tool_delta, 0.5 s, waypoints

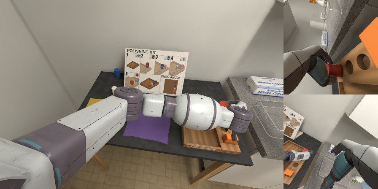R 614 293 277, 0 100 0, 24 0 97, 119, tips 21 -14 152, 30 130 154, 6 130 155. L 475 593 460, -11 67 74, -96 12 -25, 44, tips 22 -26 153, 31 -90 154, 6 -90 154. Base. Head 14 47. Camera 685, 0 73 68, 100 0 0

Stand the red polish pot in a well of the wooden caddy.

R500500500 L505501507496509503485t501481496i499514497m500507498 B500500500
